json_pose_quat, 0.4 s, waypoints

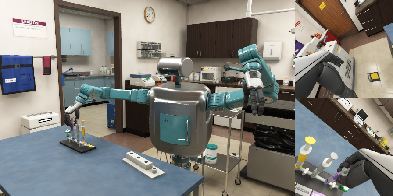R 485 -514 130, 0 -1 -100, 90 -44 0, 8, tips 14 34 124, 25 57 126, 7 58 125. L 546 429 336, 0 0 -100, -94 -35 0, 96, tips 15 12 123, 21 -106 124, 4 -106 125. Base. Camera 1430 448 508, -88 -44 -17, -45 90 0
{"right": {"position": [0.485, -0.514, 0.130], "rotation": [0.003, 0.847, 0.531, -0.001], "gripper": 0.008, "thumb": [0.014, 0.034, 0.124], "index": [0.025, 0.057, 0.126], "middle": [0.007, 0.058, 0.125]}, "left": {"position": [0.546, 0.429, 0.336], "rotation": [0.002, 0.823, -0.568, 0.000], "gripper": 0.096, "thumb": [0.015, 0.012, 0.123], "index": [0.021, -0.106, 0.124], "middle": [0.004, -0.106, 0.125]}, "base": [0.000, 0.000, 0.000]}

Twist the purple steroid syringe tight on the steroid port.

{"right": {"position": [0.486, -0.513, 0.130], "rotation": [0.002, 0.949, 0.315, 0.001], "gripper": 0.000, "thumb": [0.018, 0.053, 0.117], "index": [0.022, 0.046, 0.121], "middle": [0.006, 0.051, 0.122]}, "left": {"position": [0.547, 0.430, 0.336], "rotation": [0.001, 0.822, -0.569, -0.001]}, "base": [-0.001, 0.000, 0.000]}
